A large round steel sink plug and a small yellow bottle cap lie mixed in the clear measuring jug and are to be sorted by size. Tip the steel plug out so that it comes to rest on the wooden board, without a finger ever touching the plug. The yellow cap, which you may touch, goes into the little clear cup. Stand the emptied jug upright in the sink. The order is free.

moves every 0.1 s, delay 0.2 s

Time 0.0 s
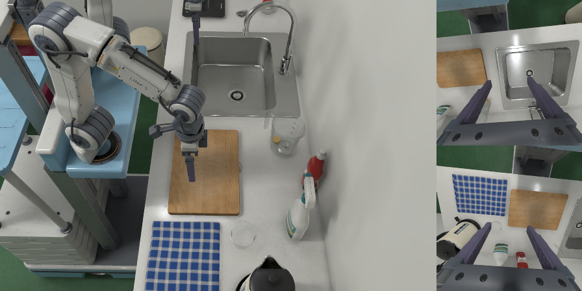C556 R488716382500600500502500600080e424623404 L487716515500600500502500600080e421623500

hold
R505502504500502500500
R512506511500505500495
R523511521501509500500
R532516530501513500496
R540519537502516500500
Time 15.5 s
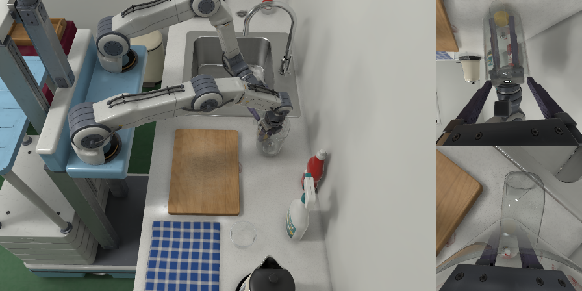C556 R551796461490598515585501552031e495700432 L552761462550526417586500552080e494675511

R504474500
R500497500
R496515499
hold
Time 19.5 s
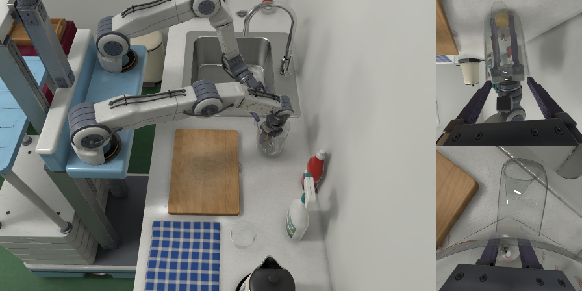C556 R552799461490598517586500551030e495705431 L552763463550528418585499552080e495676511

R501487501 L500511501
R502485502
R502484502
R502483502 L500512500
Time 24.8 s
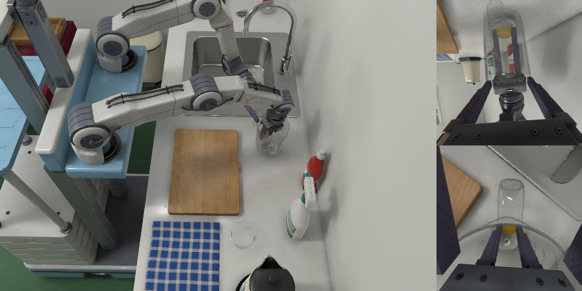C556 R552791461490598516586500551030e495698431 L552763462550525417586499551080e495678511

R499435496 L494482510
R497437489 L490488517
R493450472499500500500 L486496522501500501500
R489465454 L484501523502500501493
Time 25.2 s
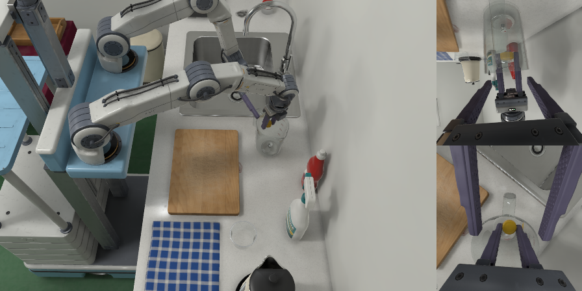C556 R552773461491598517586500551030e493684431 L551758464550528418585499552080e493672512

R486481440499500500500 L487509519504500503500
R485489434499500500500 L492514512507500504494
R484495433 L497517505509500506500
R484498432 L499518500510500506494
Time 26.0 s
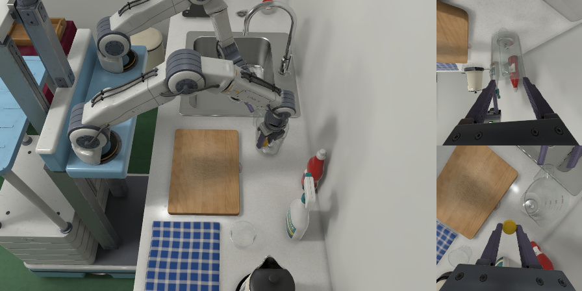C556 R543757425491598515586500551030e485659411 L546764472548543423585499552061e490668516

R485505433 L503512494503500502500
R485507434499500500500
R484511435
R485514436498500500500
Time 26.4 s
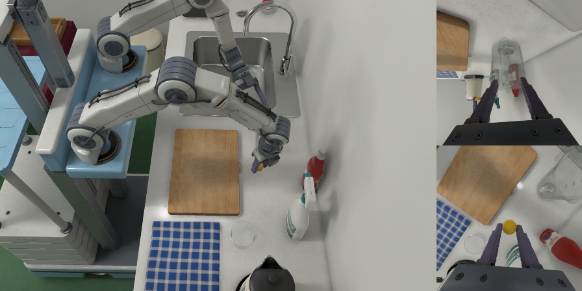C556 R538758402492599514586500551030e482655400 L547770470546550427585500553050e491669512

R485520439
R487523442
R488529448499500499500
R490532454
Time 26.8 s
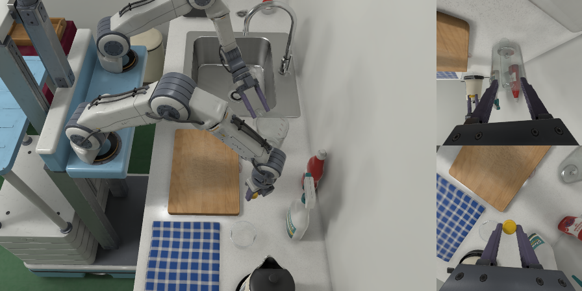C556 R532762379492599513586500551030e480656388 L547770470546551427585500553050e491669512

R492531465
R494526475
R497516486
hold
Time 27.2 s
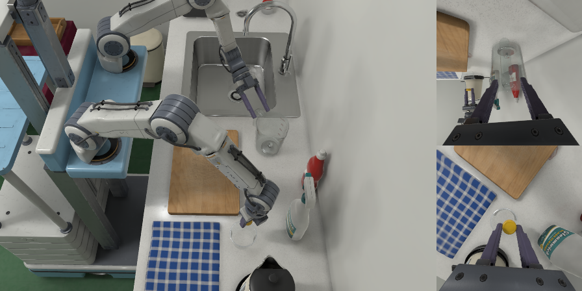C556 R528773363493599512586500551030e481663378 L547770470546551427585500553050e491669512

R500502498
hold
hold
hold
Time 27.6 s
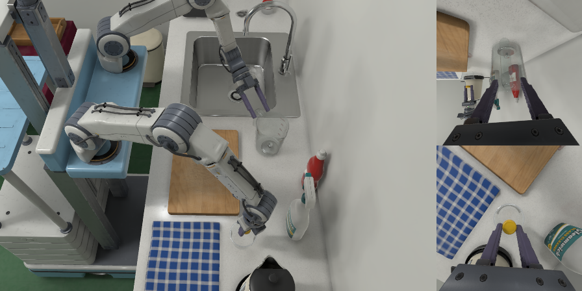C556 R527777359493599512586500551030e482666376 L547770470546551427585500553050e491669512

hold
R499499500
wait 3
R499510501 L499504500501500501497
R499521502 L497507500502500502490
R498533503
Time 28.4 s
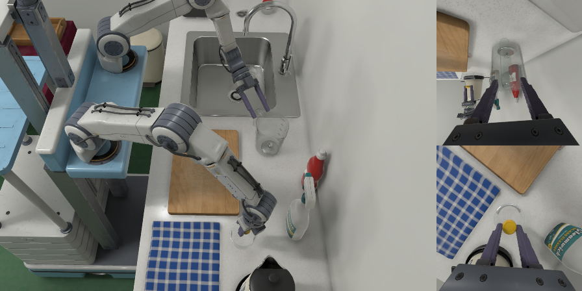C556 R527777359493599512586500551030e482666376 L547770470546551427585500553050e491669512

R499538503 L498504500502500501490
R498538503
R499535503 L500500500501500500470
R499529502 L500500500500500500500
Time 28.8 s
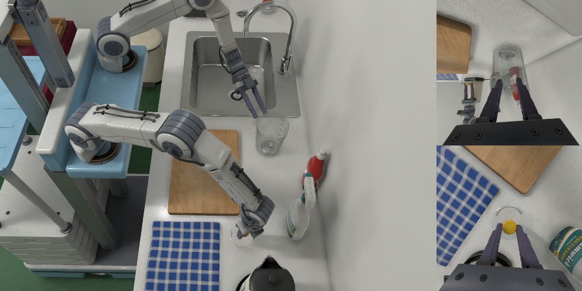C556 R527786360493599512586500551030e484671375 L546772470545553428585500553030e492670512

R499524501500500500510
R500515500500500500507
hold
hold
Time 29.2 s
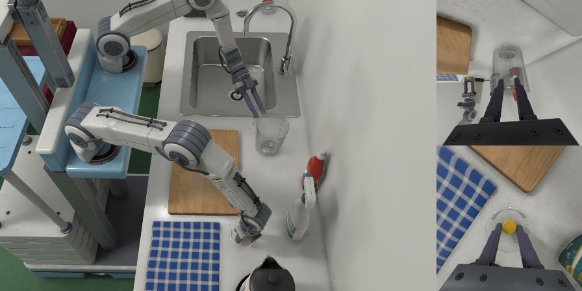C556 R526797361493599512586500551040e487679374 L546772470545553428585500553022e492669511

hold
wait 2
R500489500 L501489500
R500478500 L501478501500502500500
R499462500 L497465504501505501500
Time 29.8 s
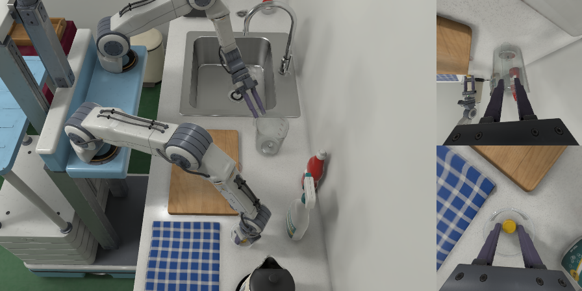C556 R526799361493599512586500551037e488680373 L546772470545553428585500553022e492669511

R498452499500499500500 L491460509503510502500
R492445496500497500500 L485463512506514503500
R485443493499495499505 L480469514508517503500
R476444489498493499500 L477478513509518503500
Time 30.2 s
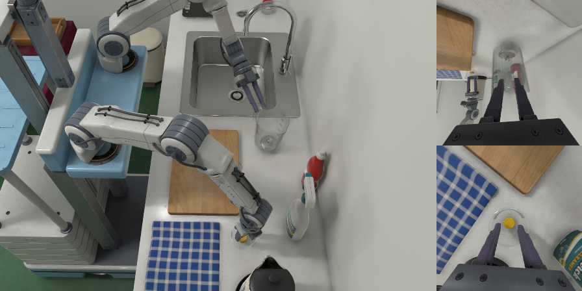C556 R526788361493599512586500551037e485672375 L545763471540555427588500548022e487662512

R470447486498491499504 L476483513510519503500
R464450482498489499500 L476486511510519503500
R459453480497487498504 L477487510511519502500
R456455479497486498500 L477488507511519502500
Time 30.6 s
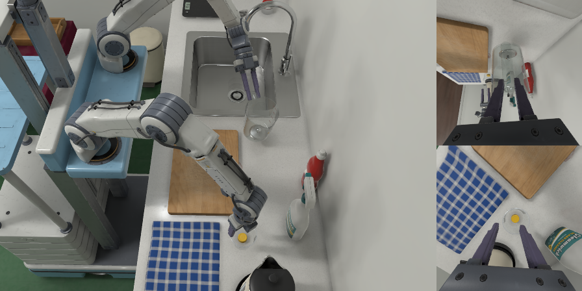C556 R520769357494599509582500558046e475656376 L538754476522565427596500529022e481653513

R454457478497485498504 L478488505512519501500
R454458477497485498500 L478489503513518500500
R454459477497485497504 L479489502514517499500
R456461479497486497500 L479490500515515499500
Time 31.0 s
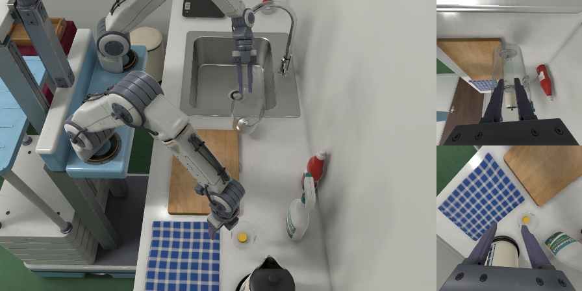C556 R505753350496600505571500570054e461642378 L530750479504575434600500506022e477649511

R459464480498487498500 L480492498516514499500
R467471484498489499500 L481493496517513498500
R475478488499492499500 L481494494517512497500
R485488493 L482495493518511496500
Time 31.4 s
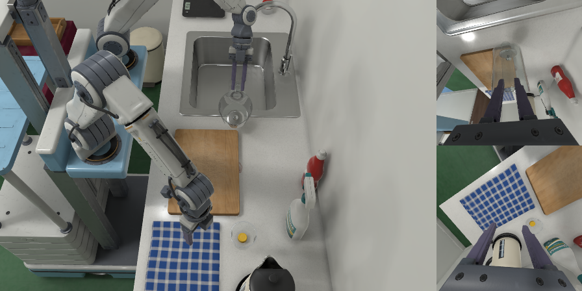C556 R489739343499600501558500581058e445632381 L522746479493586450599500486022e472643505

R493494497500498500500 L482497491518509495500
L483498491517508495500
L483498491516508495500
L486498492513507496500
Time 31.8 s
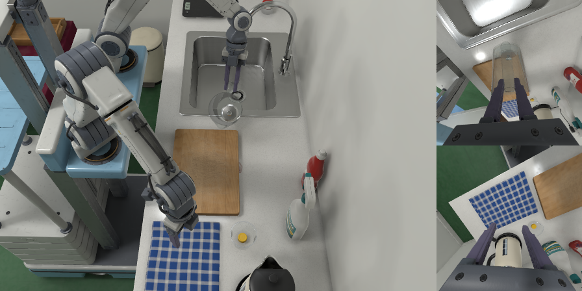C556 R483733340500600500552500585058e439629384 L516745477492595471596500473022e465637498

L489499493509505497500
L493499495505502498500
L497500498502501499500
L499499499
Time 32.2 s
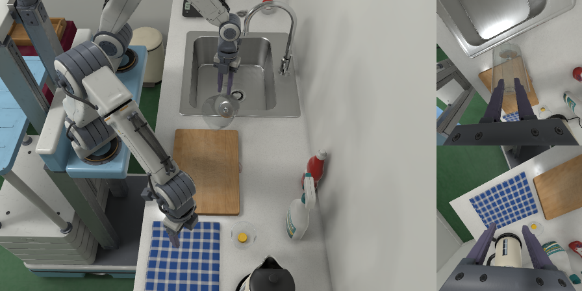C556 R482733340500600500552500586058e439629384 L511745474496599488594500465022e458634492

hold
hold
L498501497504500499500
L497503494508500498500
